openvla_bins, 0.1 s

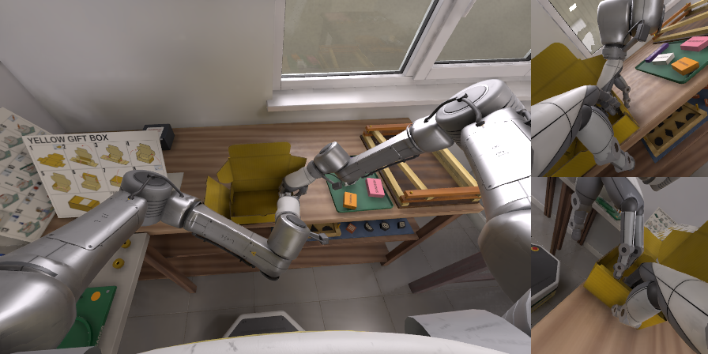R 99 85 805, -6 62 78, -98 10 -15, 4, tips 18 43 132, 25 64 135, 7 63 135, -11 62 131. L 83 137 703, 4 49 87, -6 87 -49, 92, tips 10 0 134, 27 -113 133, 7 -103 136, -11 -103 131. Base. Camera 703, 0 -63 -78

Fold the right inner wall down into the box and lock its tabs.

128 128 128 128 128 128 1 129 129 127 128 128 128 128 127 127 128 127 127 129 125 124 128 128 128 184 128 128 128 128 130 128 128 128 128 128 128 128 128 128 128
